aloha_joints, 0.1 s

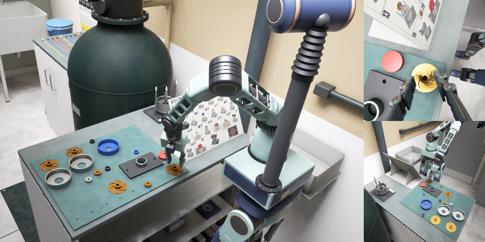R joints -88 47 -49 128 39 28 70, 334 192 63, 16 -25 -95, -86 -52 0, 44. Torso joints 448. Base. Camera -464 913 974, 62 -57 -55, -64 -77 8
[-1.532, 0.825, -0.857, 2.233, 0.687, 0.485, 1.227, 0.32, 0.448, 0.000, 0.000, 0.000]

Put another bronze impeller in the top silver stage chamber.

[-1.488, 0.858, -0.796, 2.225, 0.723, 0.439, 1.210, 0.32, 0.448, 0.000, 0.000, 0.000]
